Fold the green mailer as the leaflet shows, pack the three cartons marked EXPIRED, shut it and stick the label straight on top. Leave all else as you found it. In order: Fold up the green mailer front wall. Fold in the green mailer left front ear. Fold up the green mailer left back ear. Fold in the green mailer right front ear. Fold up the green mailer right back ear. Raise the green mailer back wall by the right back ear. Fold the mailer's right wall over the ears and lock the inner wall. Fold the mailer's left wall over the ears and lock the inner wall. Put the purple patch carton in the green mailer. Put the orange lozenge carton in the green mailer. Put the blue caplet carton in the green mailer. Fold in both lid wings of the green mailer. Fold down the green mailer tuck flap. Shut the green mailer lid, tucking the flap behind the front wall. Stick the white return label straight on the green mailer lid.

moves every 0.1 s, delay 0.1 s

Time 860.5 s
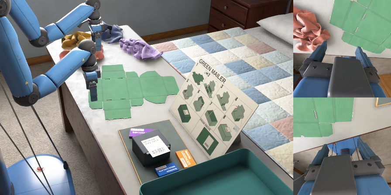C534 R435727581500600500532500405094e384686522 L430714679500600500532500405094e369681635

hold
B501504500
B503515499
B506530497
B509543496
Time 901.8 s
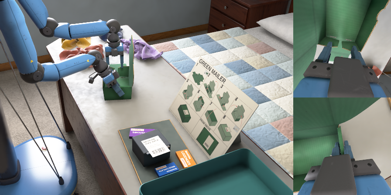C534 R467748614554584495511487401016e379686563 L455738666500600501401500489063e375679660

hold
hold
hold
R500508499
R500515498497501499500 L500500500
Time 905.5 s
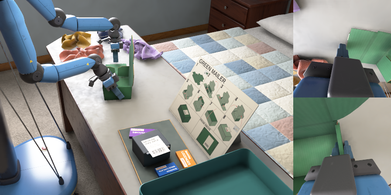C534 R467753614554584497510490401016e379686562 L453755709500600500510500401000e383673678

L503504493
L502503493
L501502496499500500500
L501499496497500500500
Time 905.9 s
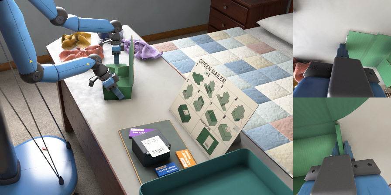C534 R467753614554584497510490401016e379686563 L454756708500600501510501400000e385672678

L501495496494500500500
L501490495489500500500
L502486492483500499500
L502484489477500498500
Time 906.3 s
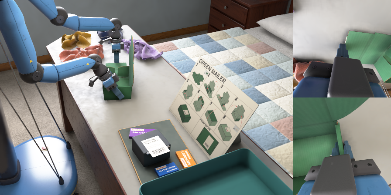C534 R467753614554584497510490401016e379686562 L454754707500600493510493401000e385671679

L503484485473501498500
L505488479472501498500
L508493474474500498500
R501511499 L510501472482500499500
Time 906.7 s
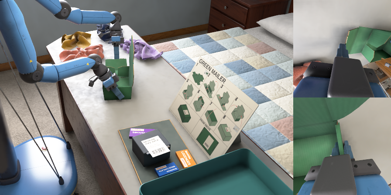C534 R467753614554584497510490401017e379686562 L455746703504591458508458410000e389665689

L511502478492499499518
L508496484498499498500
L504491488501498498500
L502489490502498498500
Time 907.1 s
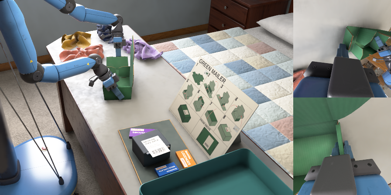C534 R467753614553585496509490401017e379686563 L458745694506583445507444417000e393662690

L502488491503498497529
L503486489505497496500
L503483485508496495526
L503483481509496494500
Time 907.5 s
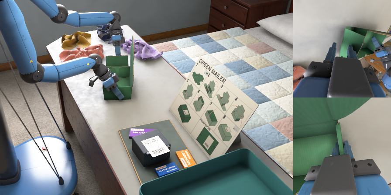C534 R467753614553585496509490401017e379686563 L458739689512586450508449414037e383672682

L503487479509496494524
L504492478510496494500
L504495477510497493512
L504499479509497493500
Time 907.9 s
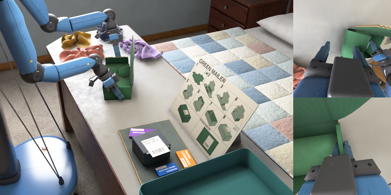C534 R467753614553585496509490401017e380686563 L459733681522590462509459409076e372679671

L505503482507497493500
L505507483506498493500
L505510483506498493500
L505513487505498493500
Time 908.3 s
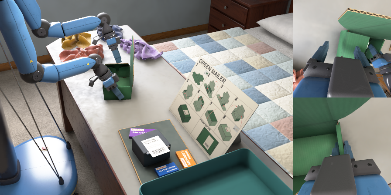C534 R467753614553585496509490401017e380686563 L461733671534591476509472405084e364683665

L505513491503498493491
L504514493502498493500
L502515494503498494478
L502514495504499497500
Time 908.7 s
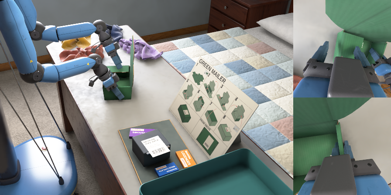C534 R467753614553585496509490401017e380686563 L462738666545587483509476403084e357685661

L502514497504500499470
L503515498508500499500
L504517498513499499489
L503515500515499498500
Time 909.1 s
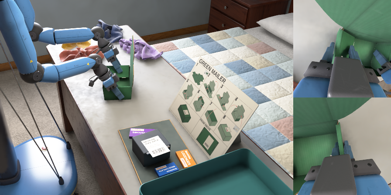C534 R467753614553585496509490401017e380686563 L462744664549587491509484402048e355685660

L502511504515500497490
L501509507514501498500
L500509507513500501490
L500507507509499502490
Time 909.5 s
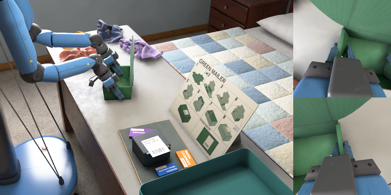C534 R467753614553585496509490401017e380686563 L463747666552585510509506401030e354686658

L500507508507499502490
L500506509506499502490
L500506509506498502490
L500506508506498502490
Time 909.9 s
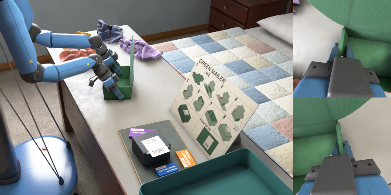C534 R467753614553585496509490401017e380686563 L463747667553584513508511401024e353686658

hold
L500507504504498502495
hold
R502502501500500500500 L500506503503499502500
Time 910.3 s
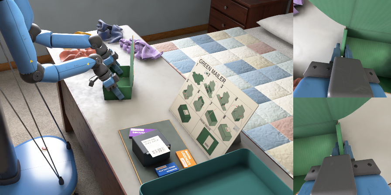C534 R467753614553585496509490401017e380686563 L463747668553583516509513401016e353686658

hold
hold
hold
R501500500500500500500
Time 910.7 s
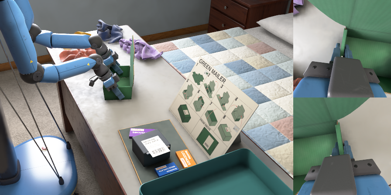C534 R467753614553585498509492401016e379686562 L463747668553583516509514401016e353686658

hold
hold
hold
hold
R501500500500500500500
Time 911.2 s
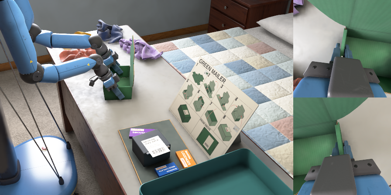C534 R467753614552585499509493401015e379686562 L463747668553583516509514401016e353686658

hold
hold
hold
R500500500499500500515 L500513503501499502500
L500518503500499502500
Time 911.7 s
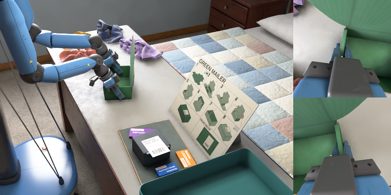C534 R467753614552585500509495401015e379686562 L463747668553583516509514401016e353686658

L500519503
hold
hold
R503502501
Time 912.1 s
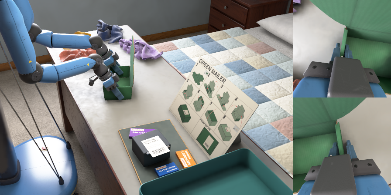C534 R467752614552585499508494401030e379686562 L463748668553584514509512401016e354685658

hold
hold
L502501501500500500500
hold
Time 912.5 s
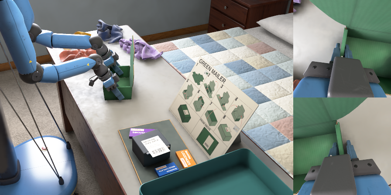C534 R467752614552585499509494401030e379686562 L463748668553584514508511401016e354685658

hold
L500501501
hold
hold
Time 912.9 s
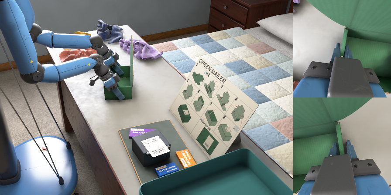C534 R468752614552585499509494401030e379686562 L464748668553584513508510401015e354686658

L500500500500500500500
hold
hold
hold
R499487501500499499500 L501500500501500500515
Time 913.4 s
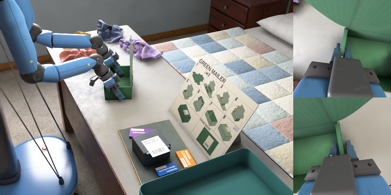C534 R468753614552585499509494401030e379686562 L464748668553584512508509401015e354686658

R498472502 L500500500
R496462501501499499500 L498501502500498501500
R494459499 L496499502497498501500
R493465499 L497484501497499501500
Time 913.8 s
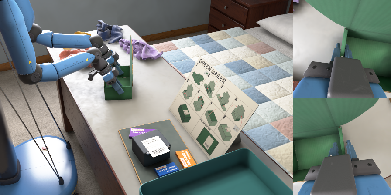C534 R467742615553585500510494401030e377686560 L463749668552584512509508401018e354686658

R493474495500501501540 L498467501
R491486472501507504540 L495459500500500500500
R488496448503512508540 L488460502500499501500
R487501437504514509540 L478474517498496505500
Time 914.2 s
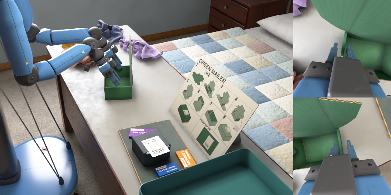C534 R463730609551586499506495400030e374687557 L462737668552585510510505401030e351686658

R487502435504515510540 L470488534496492509500
R486502436504515510527 L467494542495490511500
R487501437503515510500 L466496544495489511500
R487501437503515510500 L466496544495489511500
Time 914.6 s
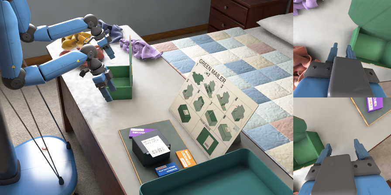C534 R457731581536593496484502401080e363686551 L450728680541591510519502402030e348686660

R487501436503515510500 L466495543495490512500
R487502435503515510500 L466495543495490512500
R488502435503514510500 L466495543495489512500
R488501435503515510500 L466495544495489512500
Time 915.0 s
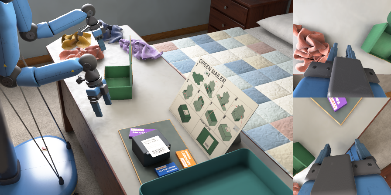C534 R451731553521598495462504407080e360686555 L434726699524597507534499406030e349686663

R487501436503515510500 L466495543496490512500
R487501435503515510500 L465495544496489512500
R488501439503514510500 L467495541496490511500
R493501461501508506500 L480497525497494507500
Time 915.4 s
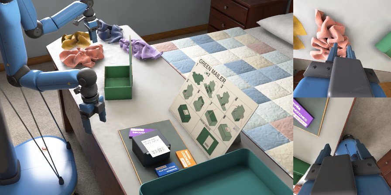C534 R445731525505600499442502418080e369687556 L419724718506600502549499413030e354685670

R498500486500503502500
L499500502
hold
hold
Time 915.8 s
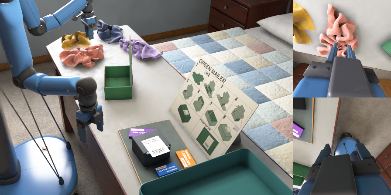C534 R444731515500600501436501423080e375687553 L414723725500600500553500416030e356684673

hold
R499500499
R499499499
R499499499
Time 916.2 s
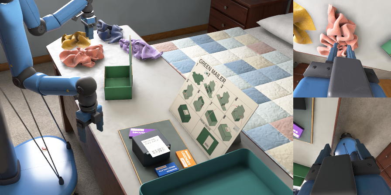C534 R443731515500600500436500423080e374687553 L414723725500600500554500416030e356684673

hold
hold
hold
B500497505
B498490516
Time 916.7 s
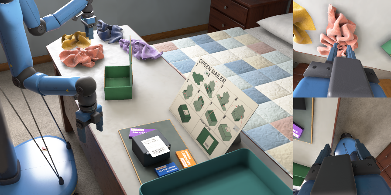C534 R443731515500600500436500423080e374687553 L414723725500600500554500416030e356684673

L499499499 B496482529
B494475541
B493468551
B492462559
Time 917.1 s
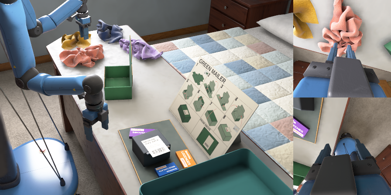C534 R451731517500600500443500418080e379687549 L404723724500600499560500420030e351684668

B492458566
B492456572
B493455574
B493455573
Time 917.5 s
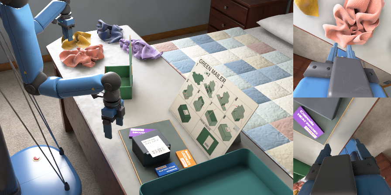C534 R468731523500600500460500408080e391687541 L381722716500600500575500434030e340684651

B492457571
L501500500 B492460566
B493465558
B494470549
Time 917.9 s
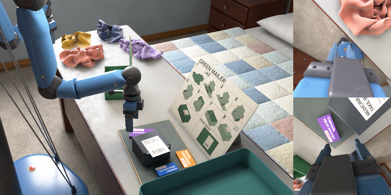C534 R485731534500600500481500402080e406687535 L358722704500600500588500452030e332684631

B495476539
B496484527
B498492515
hold
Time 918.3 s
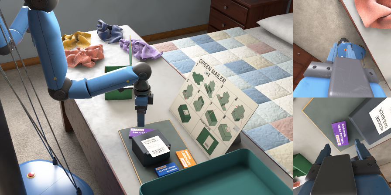C534 R493731542500600500493500400080e415687533 L347722695500600500593500462030e330684619

hold
hold
hold
hold
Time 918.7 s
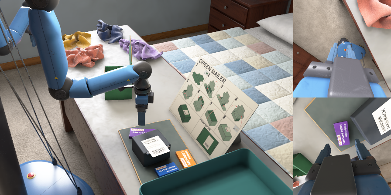C534 R493731543500600500495500400080e415687533 L345723695500600500593500464030e329684619

hold
hold
hold
hold
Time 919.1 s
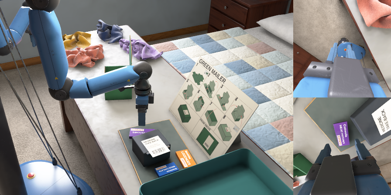C534 R494731543500600500495500400080e416687533 L346722694500600500593500464030e329684619

R499517500
R499535499
R499541499
R499538500
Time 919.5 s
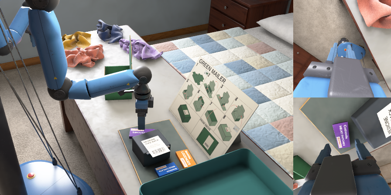C534 R493739543500600500495500400080e414687533 L345723694500600500593500464030e329684619

R499529500
R499519500
R500509500
hold
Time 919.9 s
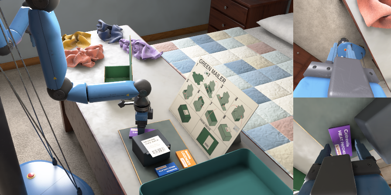C534 R493752543500600500495500400080e414687533 L345723694500600500593500464030e329684619

hold
R500499500500501500474
hold
hold
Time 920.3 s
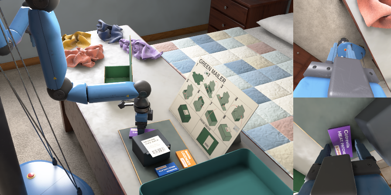C534 R493753543500600500494500400080e414687533 L345723694500600500593500464030e329684619

hold
hold
hold
hold
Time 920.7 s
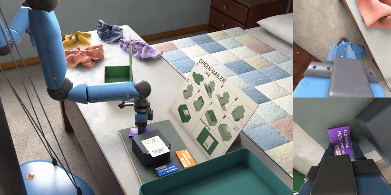C534 R493753543500600500494500400056e414687533 L345723694500600500593500464030e329684619

hold
R500500500500499500497
R500495500
R500473500
R499449501
